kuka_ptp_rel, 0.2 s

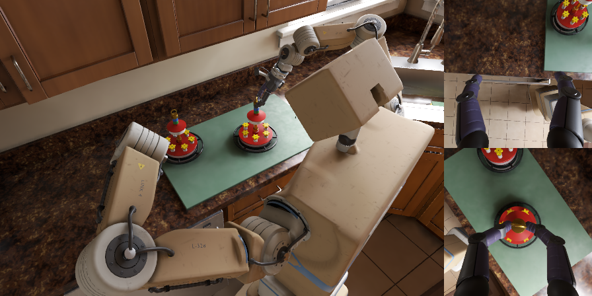R joints 130 47 -118 110 -56 13 -151, 463 -246 215, 37 29 -88, 61 -79 0, 19, tips 0 -18 145, 0 18 146. L joints 156 56 -125 120 -73 18 -129, 408 350 294, 46 -8 -88, -17 -98 0, 126, tips 0 75 146, 0 -74 147. Torso joints 564. Base. Camera -127 521 917, 52 -49 -70, -72 -70 -4

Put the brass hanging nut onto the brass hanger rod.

R: PTP_REL {A1 0.02, A2 0.02, A3 0.02, A4 0.06, A5 -0.02, A6 -0.02, A7 0.04}
R: GRIP(4.5)
L: PTP_REL {A1 0.04, A2 0.04, A3 0.01, A4 0.05, A5 -0.03, A6 0.01, A7 0.01}
